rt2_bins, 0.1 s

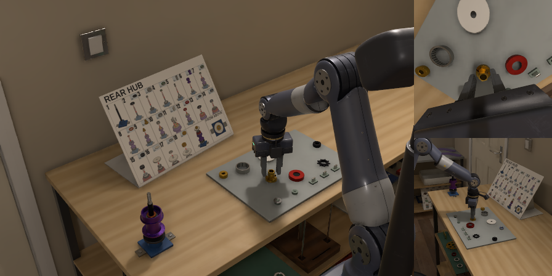R 515 -103 42, 0 0 -100, -47 -88 0, 34. Base. Camera -348 741 938, 69 -49 -54, -60 -80 -4

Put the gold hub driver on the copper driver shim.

0 128 128 128 128 128 128 176 128 128 128
